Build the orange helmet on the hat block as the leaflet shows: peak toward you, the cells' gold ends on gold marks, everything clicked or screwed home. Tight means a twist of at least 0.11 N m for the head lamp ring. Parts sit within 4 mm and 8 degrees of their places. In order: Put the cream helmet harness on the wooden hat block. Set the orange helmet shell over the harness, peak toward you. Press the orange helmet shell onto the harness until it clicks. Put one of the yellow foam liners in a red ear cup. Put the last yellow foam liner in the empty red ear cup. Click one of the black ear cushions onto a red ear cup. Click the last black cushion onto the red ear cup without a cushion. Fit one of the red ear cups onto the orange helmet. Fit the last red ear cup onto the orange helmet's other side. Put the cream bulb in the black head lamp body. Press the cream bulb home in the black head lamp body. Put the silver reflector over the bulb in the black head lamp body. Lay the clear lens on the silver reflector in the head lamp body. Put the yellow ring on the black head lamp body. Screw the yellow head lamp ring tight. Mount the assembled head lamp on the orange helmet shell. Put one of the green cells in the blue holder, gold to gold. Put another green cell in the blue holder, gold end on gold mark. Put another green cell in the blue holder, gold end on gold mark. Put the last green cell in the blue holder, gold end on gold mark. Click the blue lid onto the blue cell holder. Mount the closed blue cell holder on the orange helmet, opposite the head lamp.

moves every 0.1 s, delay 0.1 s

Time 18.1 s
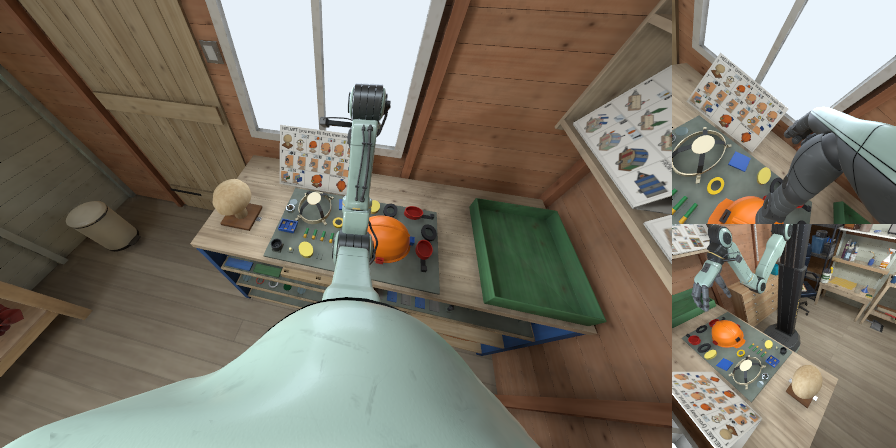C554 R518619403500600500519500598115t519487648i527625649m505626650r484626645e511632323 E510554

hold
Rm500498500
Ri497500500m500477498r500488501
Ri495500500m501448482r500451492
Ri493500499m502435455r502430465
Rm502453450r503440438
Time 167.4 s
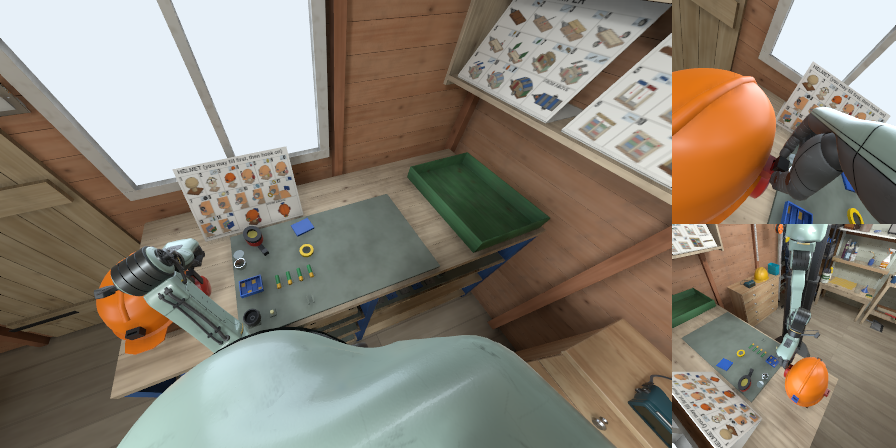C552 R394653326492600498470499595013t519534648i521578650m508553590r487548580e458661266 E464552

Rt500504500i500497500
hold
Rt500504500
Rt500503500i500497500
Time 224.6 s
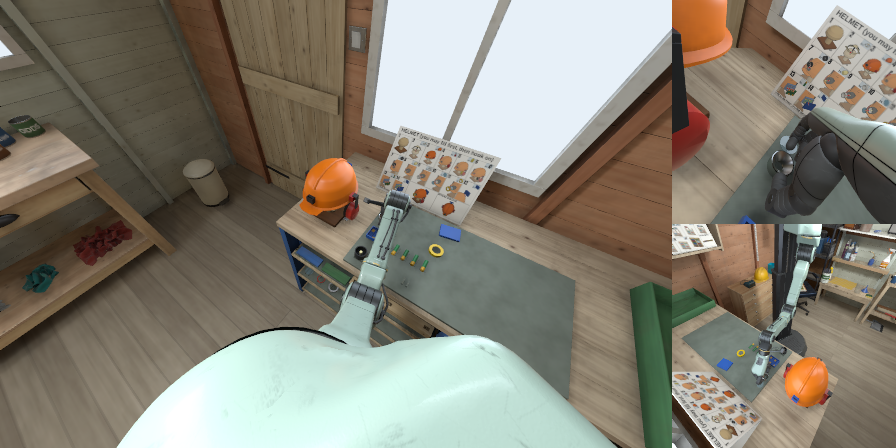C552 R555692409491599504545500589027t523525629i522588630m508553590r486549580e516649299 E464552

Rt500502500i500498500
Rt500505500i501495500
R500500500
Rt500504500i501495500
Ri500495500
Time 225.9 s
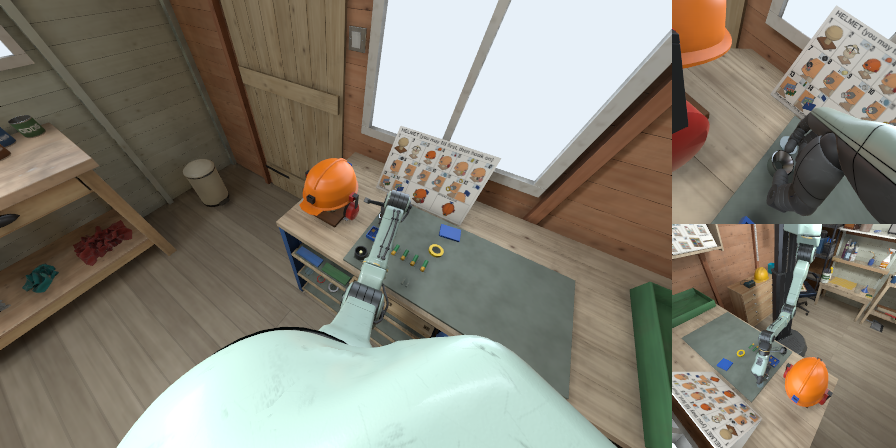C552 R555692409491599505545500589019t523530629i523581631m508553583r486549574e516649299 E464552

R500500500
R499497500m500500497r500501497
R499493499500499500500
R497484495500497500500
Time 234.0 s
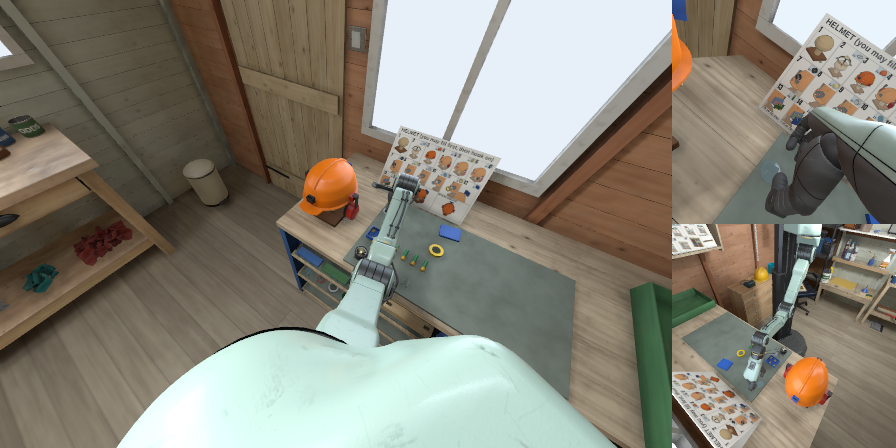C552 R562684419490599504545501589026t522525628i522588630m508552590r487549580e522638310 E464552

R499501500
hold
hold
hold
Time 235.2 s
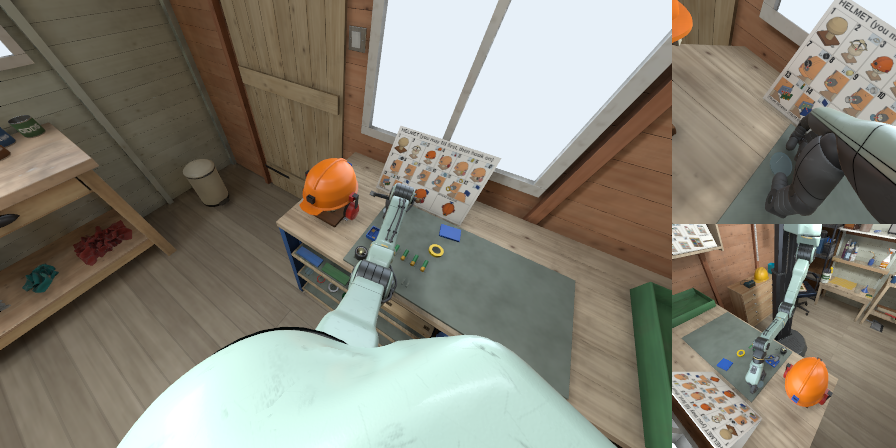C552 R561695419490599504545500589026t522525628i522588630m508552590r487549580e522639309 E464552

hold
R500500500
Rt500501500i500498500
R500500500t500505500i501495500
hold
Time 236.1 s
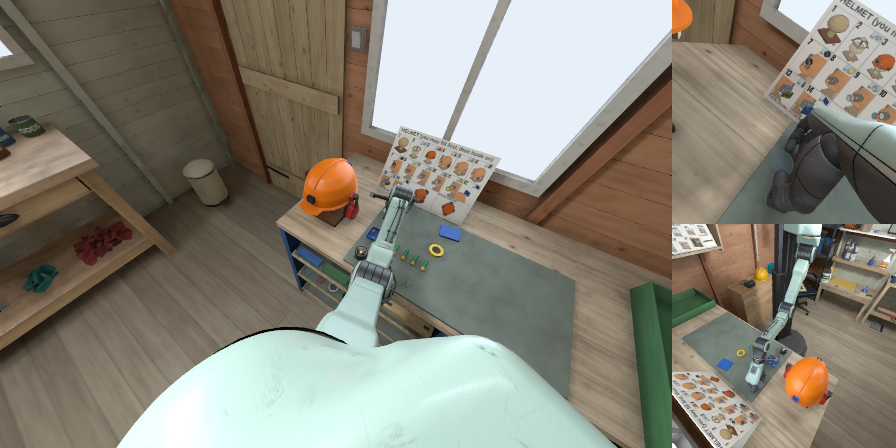C552 R561695419491599505545500589019t522529629i523582631m508552590r487549580e522639309 E464552

Rt500501499i500497498m500500496r500500496
hold
Rt500504499i500496499m500500496r500500496
Rm500500496r500500497
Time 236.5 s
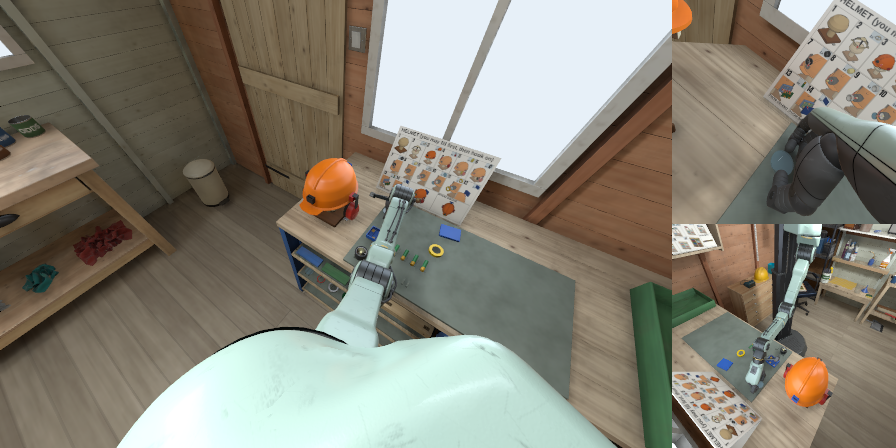C552 R561695419491599505545500589019t522529629i523581630m508552586r487549576e522639309 E464552

Rm500500496r500500497
Ri501495499m500500496r500500497
Rm500500496r500501497
R500497500
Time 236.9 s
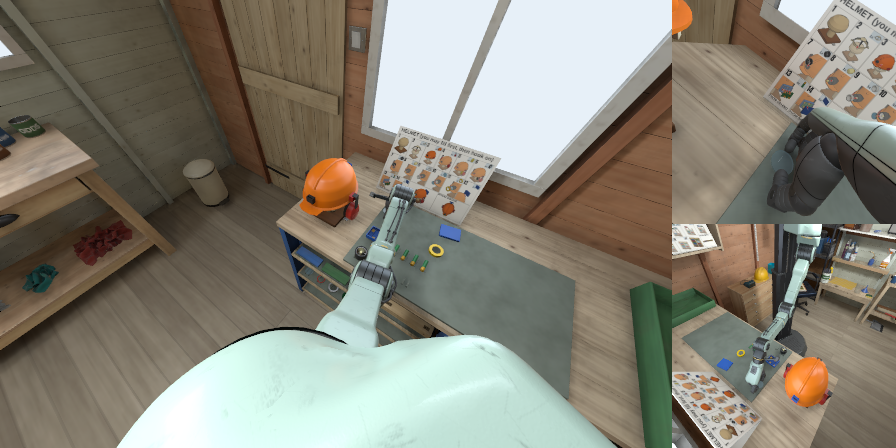C552 R561695419491599505545500589019t522530629i523582631m508553581r487549572e522639309 E464552

R499492499500499500500
R497484495501497500500m500501499r500501498
R493479489500495500500
R488475480500492500500
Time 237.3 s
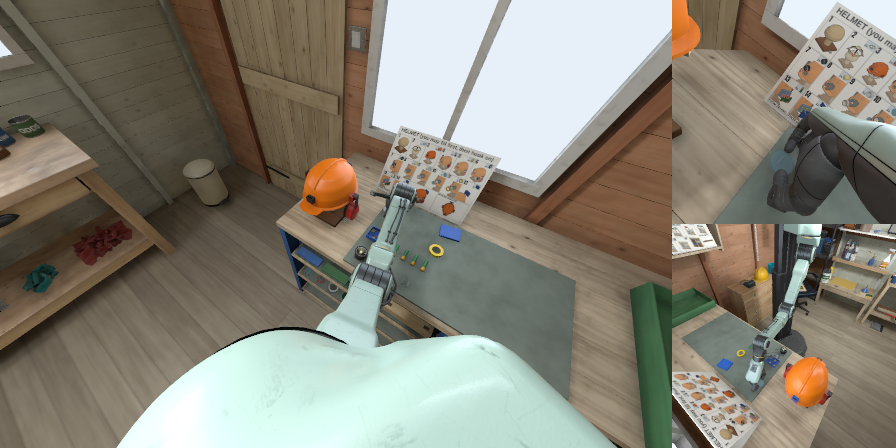C552 R560690418491599505542499591019t522530629i523582631m508553578r486550570e521640308 E464552

R483474472500489500500
R478478464499487500500
R475482458499486501500
R473486455499485501500
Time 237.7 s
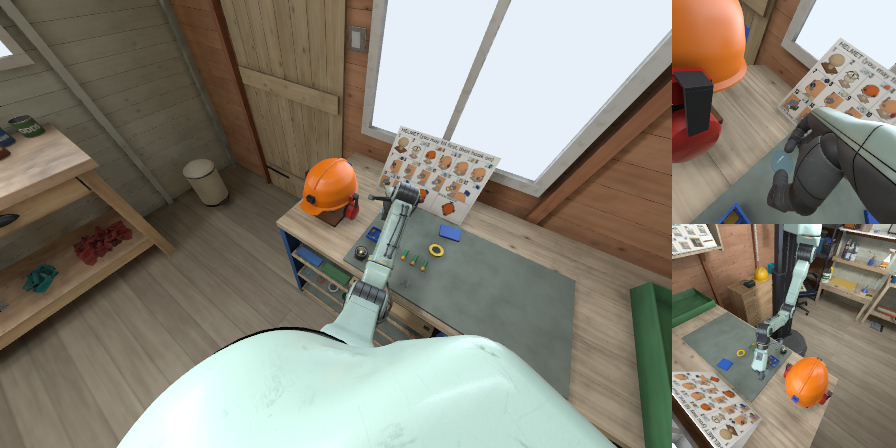C552 R552680404491600504527498596019t522530629i523582631m508553578r486551569e518648299 E464552

R472489453498484501500
R471492452498484501500
R471494452498484501500
R471499452498484501500
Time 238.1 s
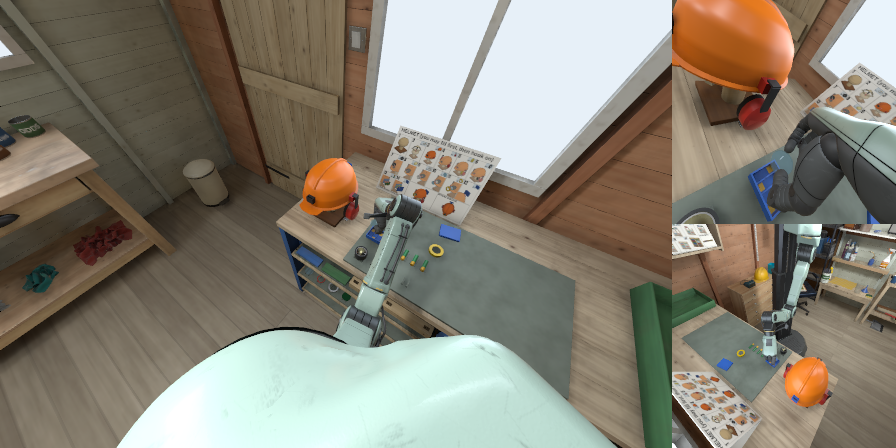C552 R539675384491600502504498600019t522530629i523582631m508553578r486551569e514657286 E464552

R472504454498484501500
R477509462498486501500
R483513471498489501500
R489513482499493501500
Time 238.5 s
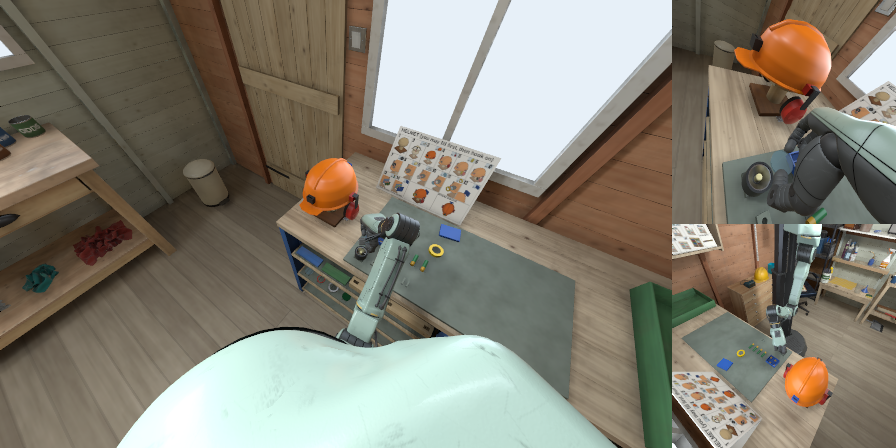C552 R528677366491600499482499598019t522530629i523582631m508553578r486551569e508664274 E464552

R494511491499496501500
R497507496
hold
hold
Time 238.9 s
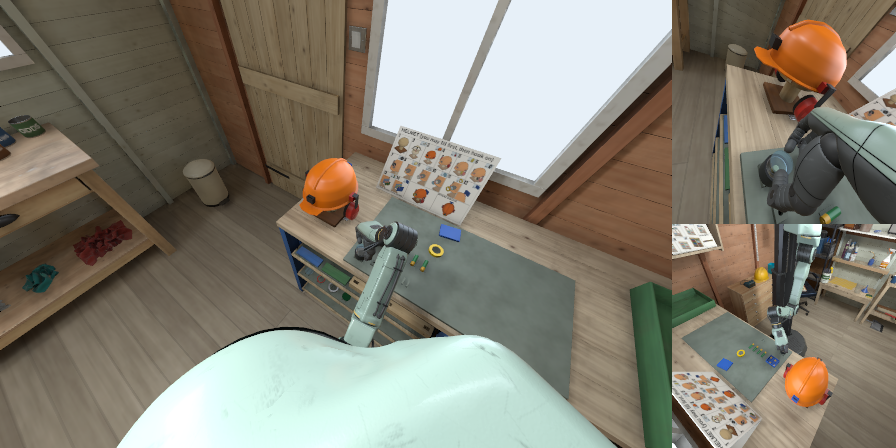C552 R525681362490600498477500597019t522530629i523582631m508553578r486551569e506665269 E464552

hold
hold
R501500500499500503500
R501501500499500505500
R501502500498500508500
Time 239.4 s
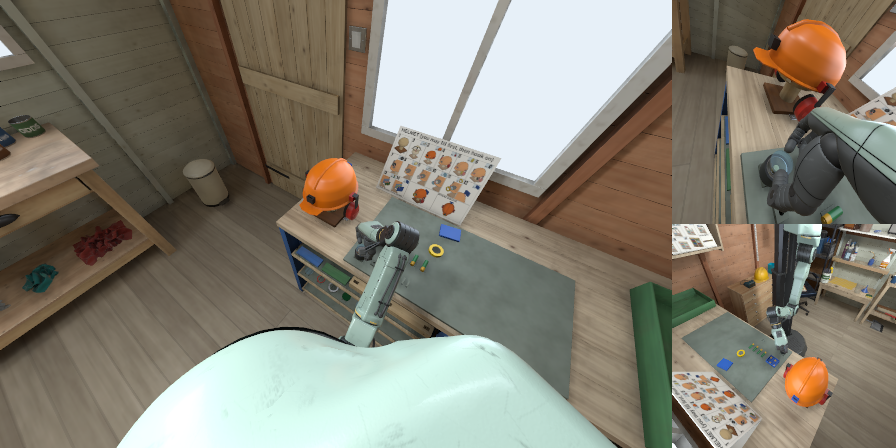C552 R525681362487599497477500597019t522530629i523582631m508553578r486551569e507665269 E464552

R500502500497500510500
R500502500498500511500
R501503500498500511500
R501504500498500509500
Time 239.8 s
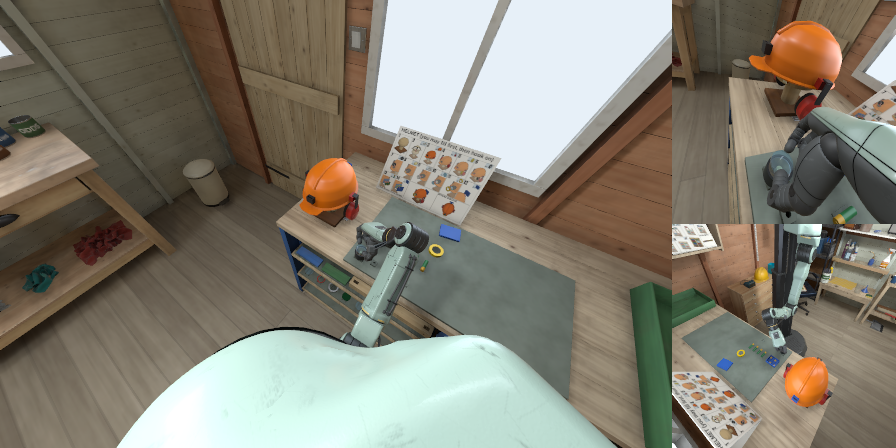C552 R525682362473596494477500597019t522530629i523582631m508553578r486551569e509664271 E464552

R501504500498500508500
R500505500
R500505500
R501503500500500500500
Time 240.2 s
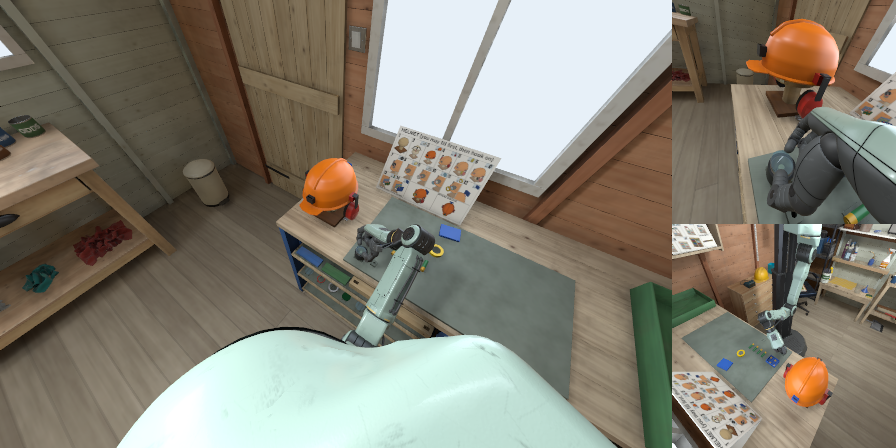C552 R524684362464593492477500597019t522530629i523582631m508553578r486551569e512663272 E464552

R503501501
R503501501
R502501500500500499500
R500500500502500494500
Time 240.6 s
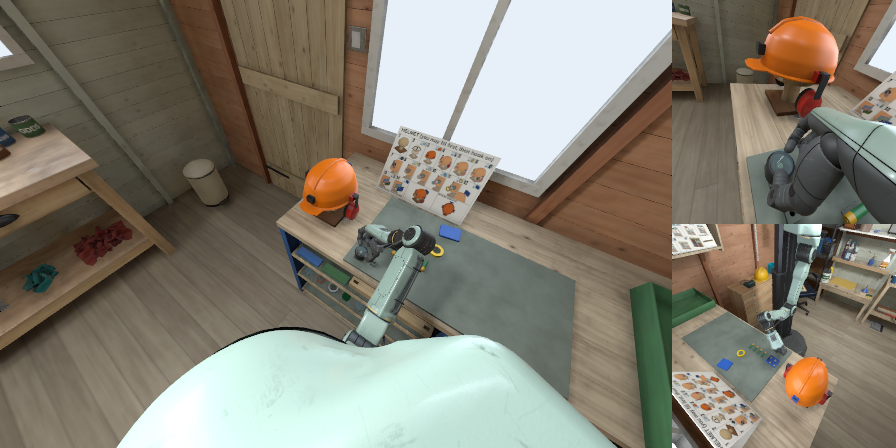C552 R526685362464593492477500597019t522530629i523582631m508553578r486551569e512663272 E464552

R499500500503500489500
R498501499503500488500
R497501499503500488500
R498501499503500489500
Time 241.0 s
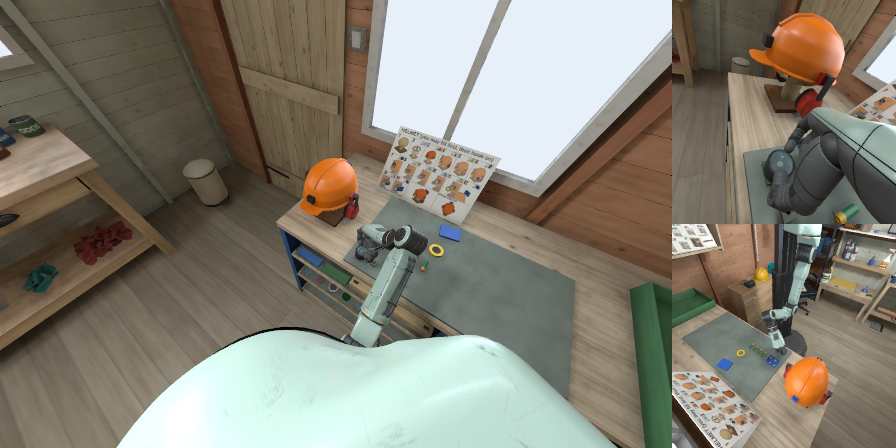C552 R526685362478598495477500597019t522530629i523582631m508553578r486551569e509665270 E464552

R498501500503500491500
R499500500501500494500
R500500500500500498500t500502499i500496498
Rt500501500i500499500
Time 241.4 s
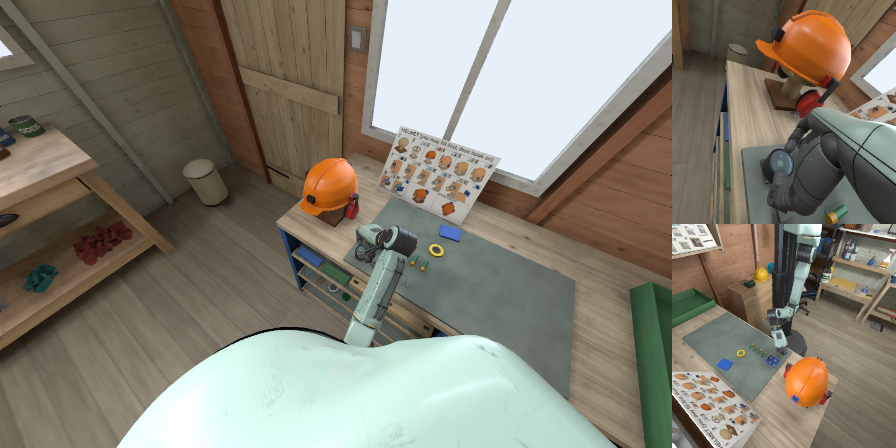C552 R526685362490599498477500597019t522530629i523582631m508553578r486551569e505666267 E464552

Rt500499500i500501500
hold
Rt500498500i500502500
Rt500496500i500505500m500499505r500499505
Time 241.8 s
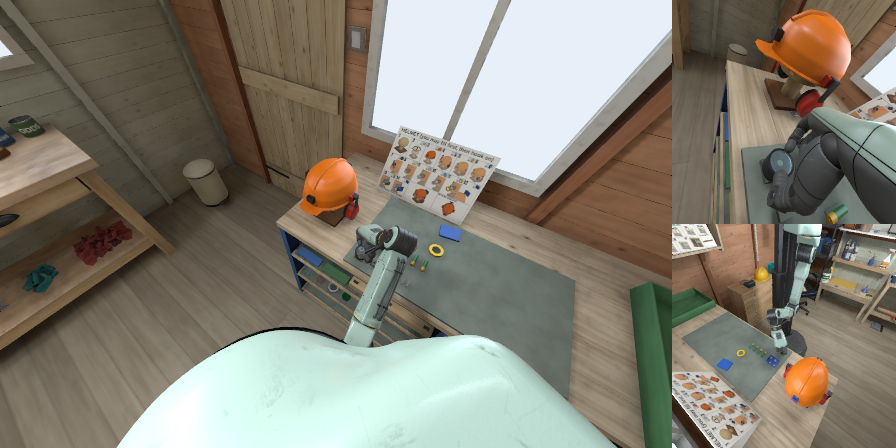C552 R526685362490599498477500597020t522529629i523582631m508553578r486551569e505666267 E464552

Rt500495500i499506500m500500507r500499506
Rt500497500i499504499m500500507r500498508
Rm500500506r500499506
Rm500499504
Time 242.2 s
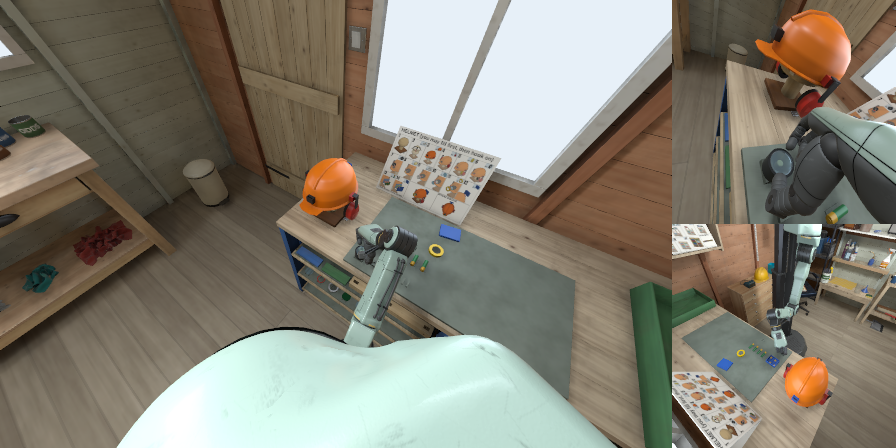C552 R526686362490599498477500597027t522524629i522588631m508553585r487549577e505666267 E464552

Rm500500503r500500502
hold
Rm500500501
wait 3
R503498501
R507496502
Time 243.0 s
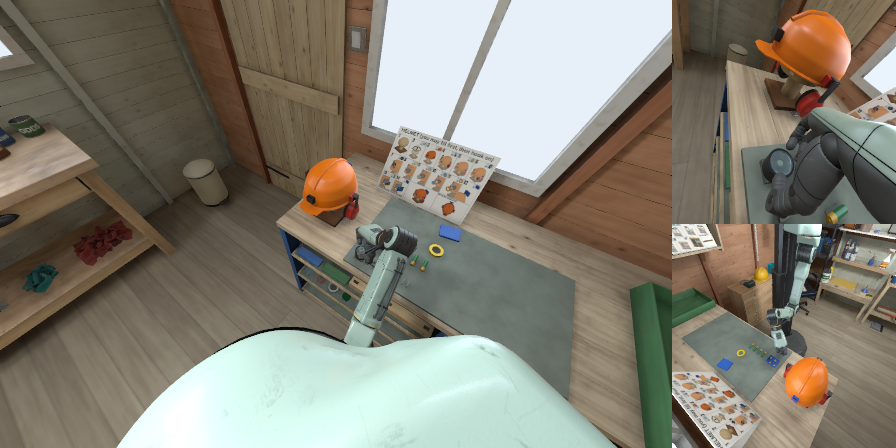C552 R526685362490599498477500597027t522524629i522588630m508552590r487548579e505666267 E464552

R506499502
R503502502
R500502503
R497500504
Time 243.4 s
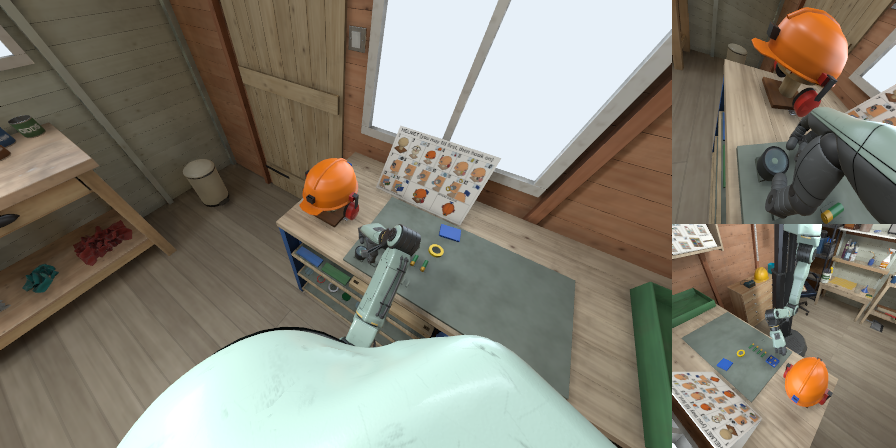C552 R528685363489599498477500597027t522524629i522588630m508552590r487548579e507665269 E464552

R496500504
R496499504
R497496501
R498492497
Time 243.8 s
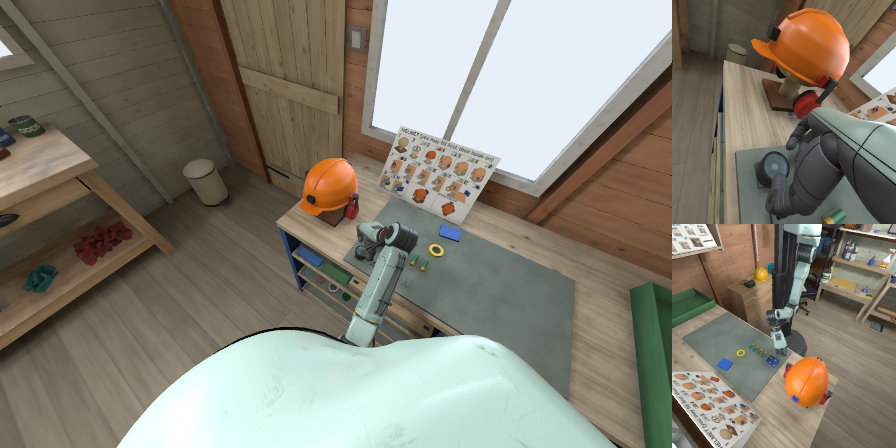C552 R526685365490599498477500597027t522524629i522588630m508552590r487548579e507665270 E464552

R498491494
R498493492
R498496494
hold
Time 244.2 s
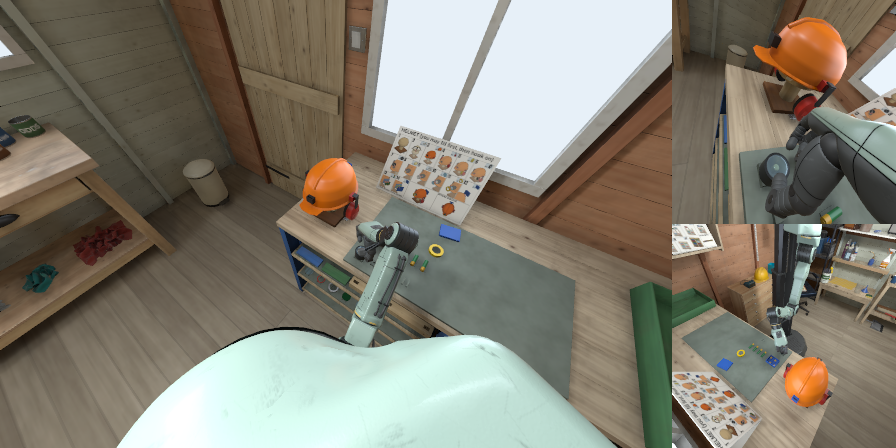C552 R526682362490599498477500597027t522524629i522588630m508552589r487548579e506665269 E464552

hold
hold
hold
R500496500
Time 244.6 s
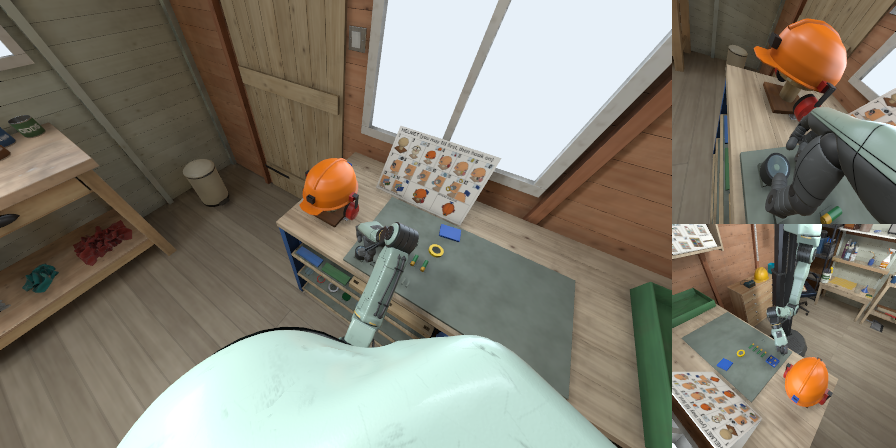C552 R525681362490599498477500597027t522524629i522588630m508552589r487548579e506665269 E464552

R500492500
R500491500
R500492500
R500495500
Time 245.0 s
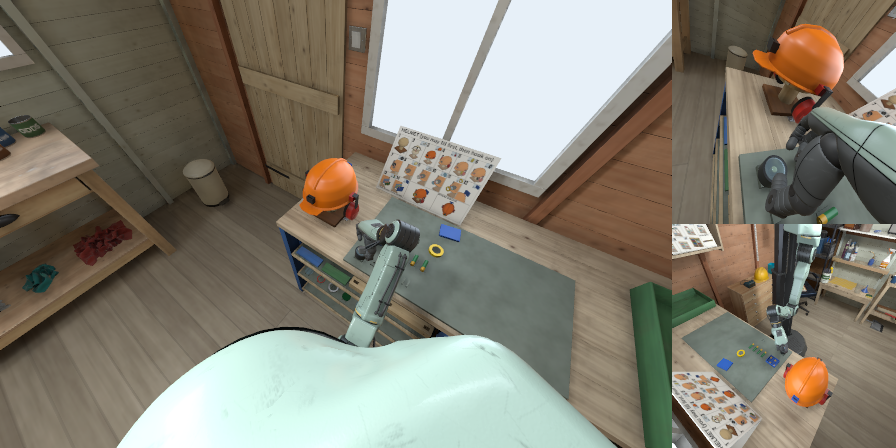C552 R525678362490599498477500597027t522524629i522588630m508552590r487548579e507665270 E464552

hold
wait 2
Rt500498504i500504506m500500505
Rt500489515i501516517m499506526
Rt500475519i503528519m498532551
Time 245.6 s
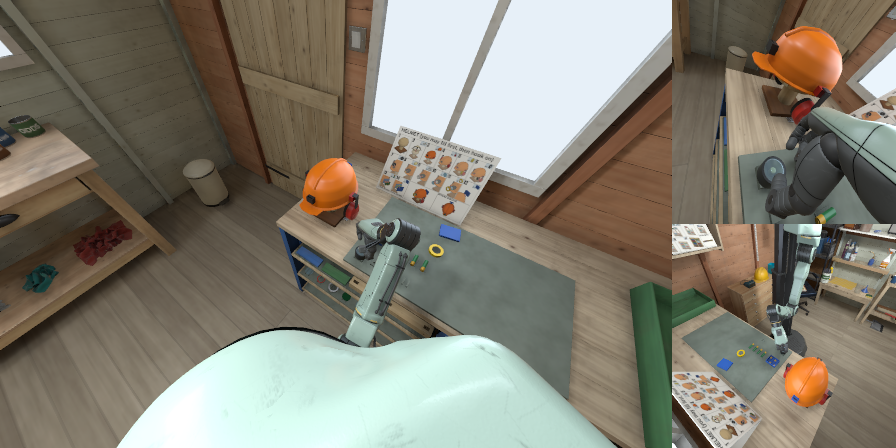C552 R525678362490599498477500597029t522523631i522591634m508552593r487548579e507665270 E464552

Rt499467513i505530510m497560552
Rt498474504i506516503m499558533
Rt498487499i506505500m503542509
Rt498496499i504503500m503521500
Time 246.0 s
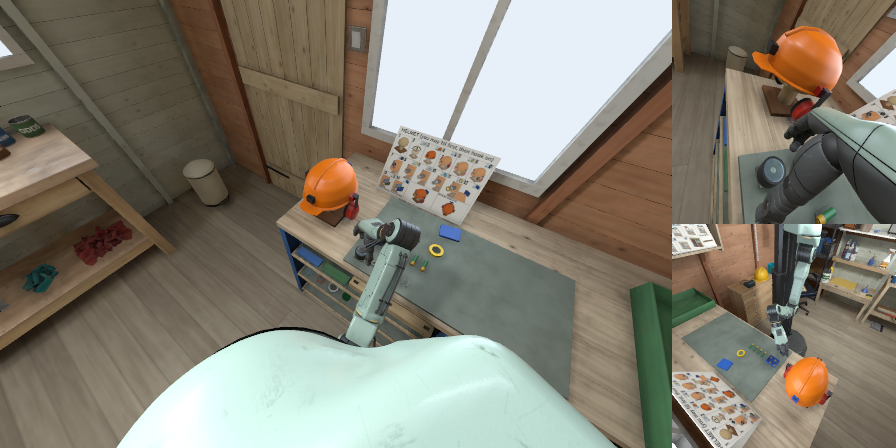C552 R525678362490599498477500597109t521489648i527623650m505611651r487548579e507665270 E464552

hold
hold
hold
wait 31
R506499500500502499500t500507501i500498500m500497500
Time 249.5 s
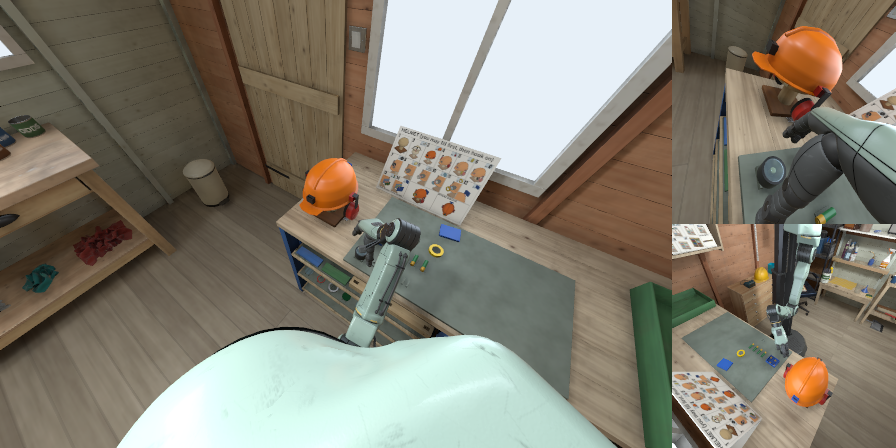C552 R525678362490599498477500597115t519487647i530623650m508626650r487548579e507665270 E464552

R514500501500504499500t500510501i500495500m500494500
R526500502500507499500t500512501i501492500m500491500
R537500502500510499500t500511500i501494498m500490500
R546500503501512498500t500511500m500489500
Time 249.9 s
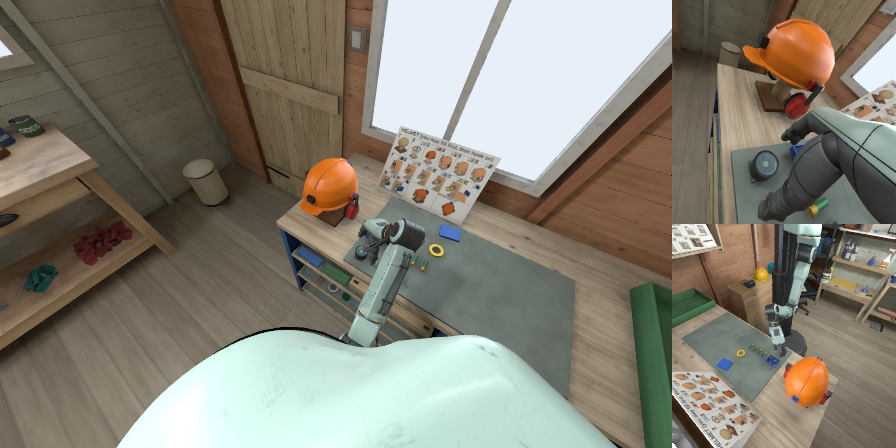C552 R532678362491600498483500599102t520497649i530616652m508620650r487548579e509664271 E464552

R552500503501514497500t500511500i500496499m500489500
R555500504500515497500t500507500i500493500m500489500
R555500504500515497500t500505500i500490500m500489500
R556500504500516497500t500504500i500490500m500495500
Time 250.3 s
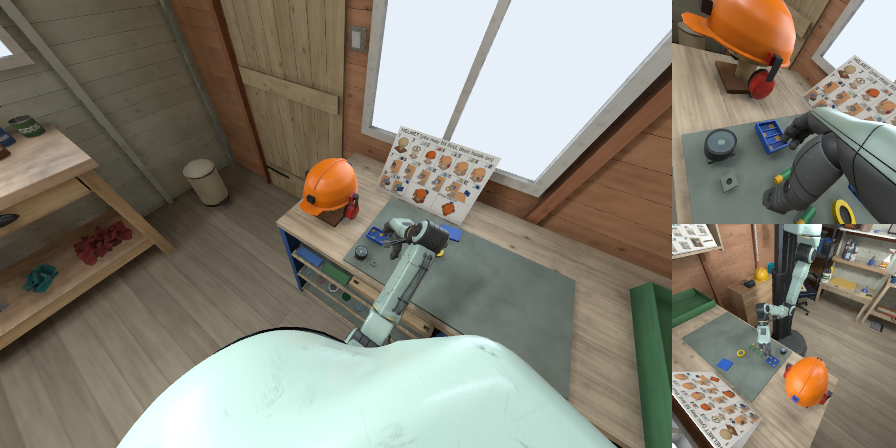C552 R554678363493600500503500600079t520510649i531609650m508606650r487548579e516662274 E464552

R555500503500516497500i500495500m500496500
R555500503500515496500t500499500i500499500m500499500
R554500504499515496500t500504500i500498500m500496500r500500499
R548500504499514497500t500501500m500499500r500500501
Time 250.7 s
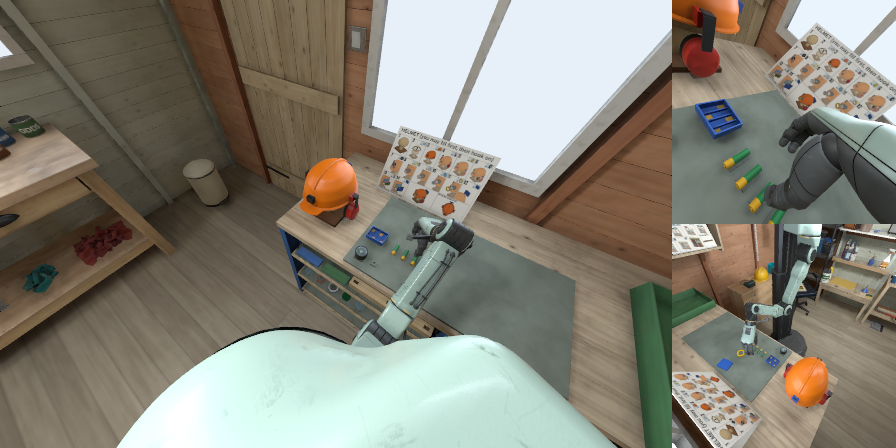C552 R579678364497600501527500596068t520513649i531600650m508599650r487548579e525658277 E464552

R541499503500511497500t500502500m500499500r500500501
R529499502500508497500t500499500m500501500r500500501
R517500501500505498500
R507500501
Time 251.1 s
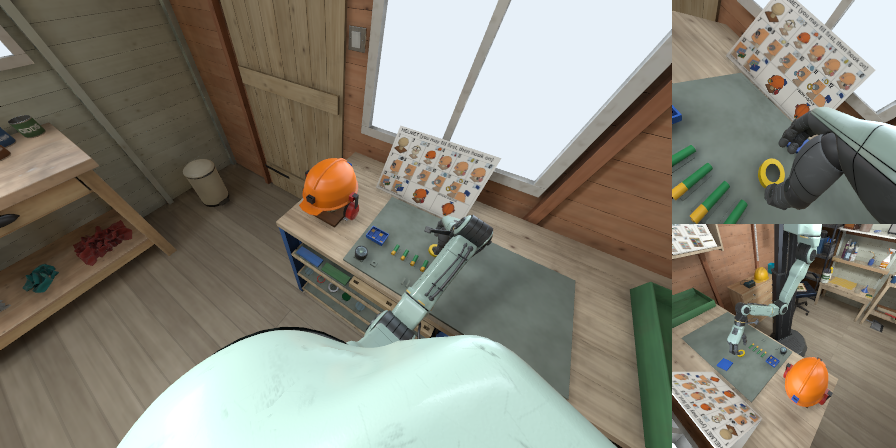C552 R598678365499600500543500590065t520515649i531598650m508598650r487548580e532653281 E464552

hold
hold
hold
hold
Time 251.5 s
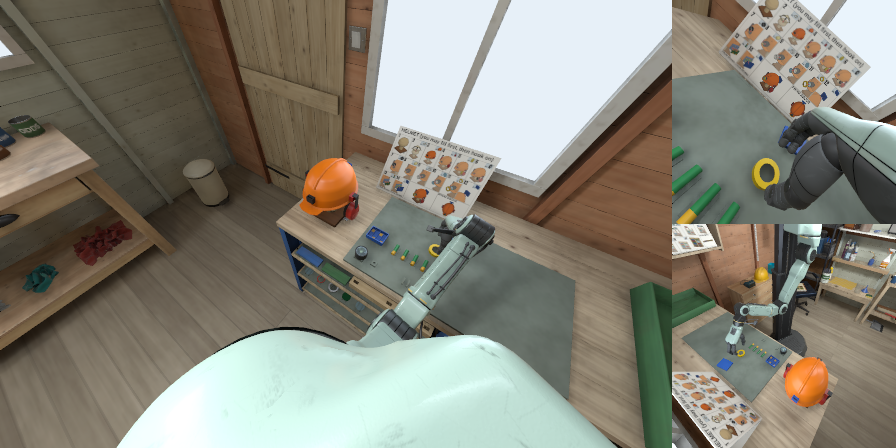C552 R600678365500600500544500590066t520514649i531598650m508598650r487548580e533653281 E464552

hold
Re499498499
R500500500e498495499
Re498494498
R500501500e498493498
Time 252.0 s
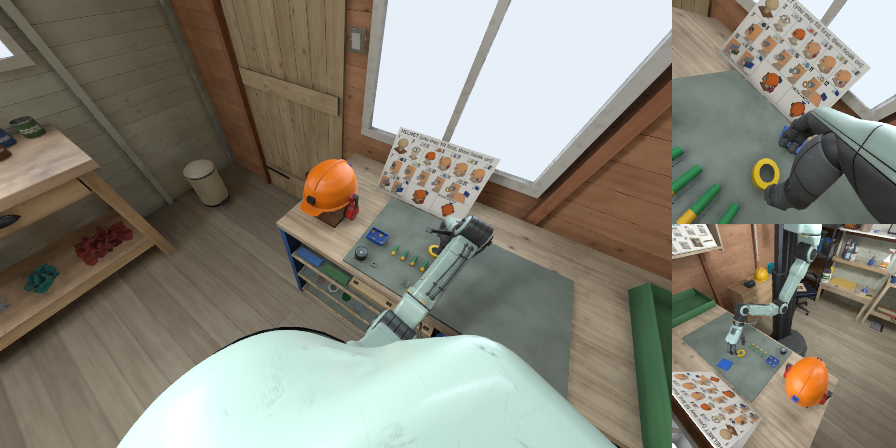C552 R600680366500600500544500590066t520514649i531598650m508598650r487548580e532653281 E464552

Re497491498
Re497489497
Re496488497
Re496487497
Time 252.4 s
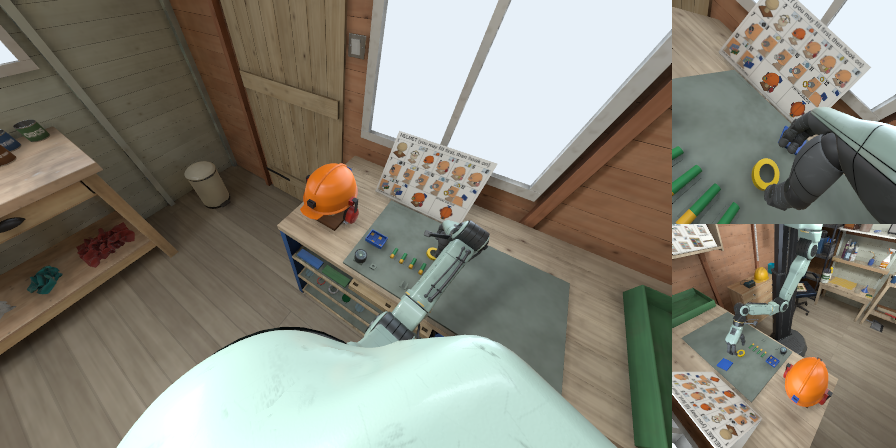C552 R600685366500600500544500590066t520514649i531598650m508598650r487548580e531655280 E464552

Re496486496
Re496484496
Re496483497
Re497483497
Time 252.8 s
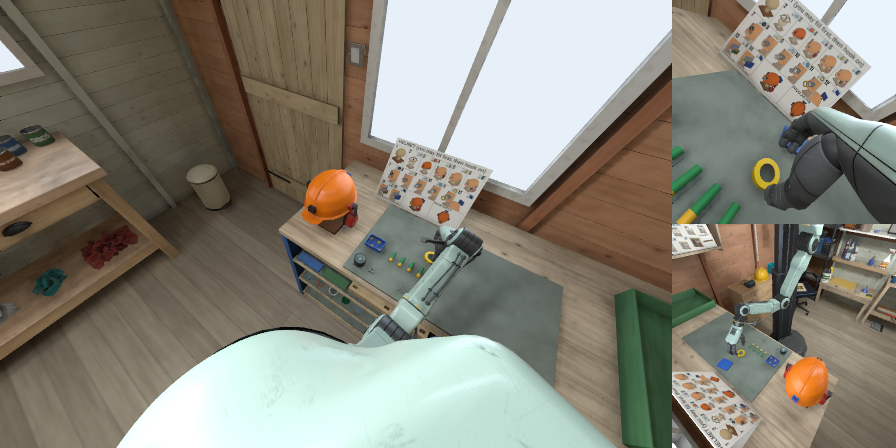C552 R600693366500600500544500590066t520514649i531598650m508598650r487548580e530656279 E464552

Re497483497
Re497482497
Re497482497
Re497482498
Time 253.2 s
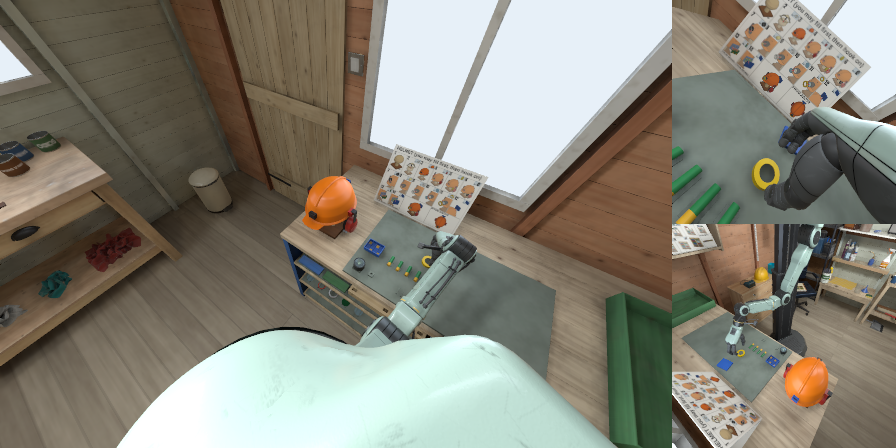C552 R600702366500600500544500590066t520514649i531598650m508598650r487548580e529657278 E464552

Re498482498
Re498482499
Re499482499
Re499481499
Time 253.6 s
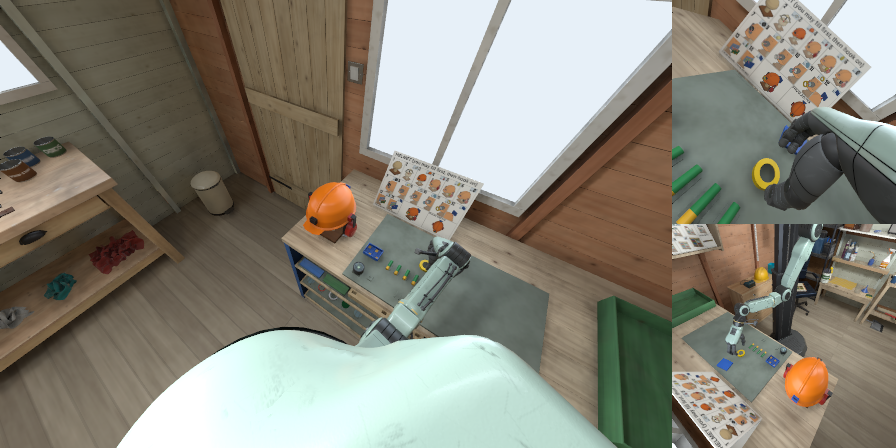C552 R600711366500600500544500590066t520514649i531598650m508598650r487548580e528657277 E464552

Re499480500
Re500480500
Re500480500
Re500480501
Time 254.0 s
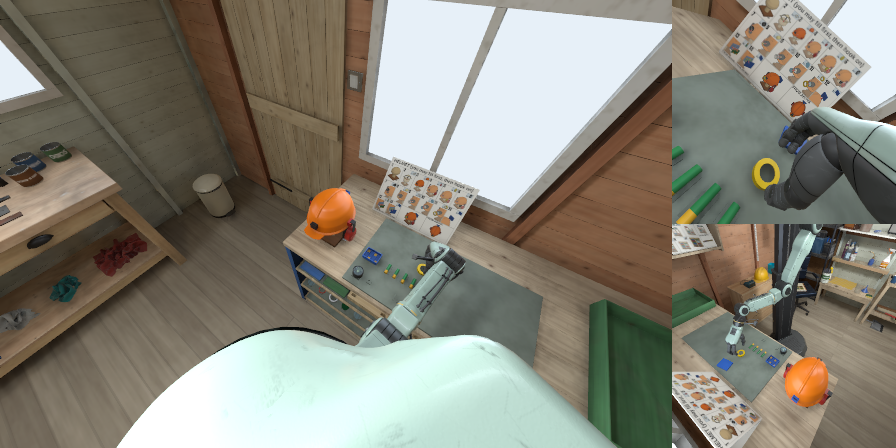C552 R600720366500600500544500590066t520514649i531598650m508598650r487548580e528657277 E464552

Re500484501
R500499500e500488501
Re500491500
Re500492500
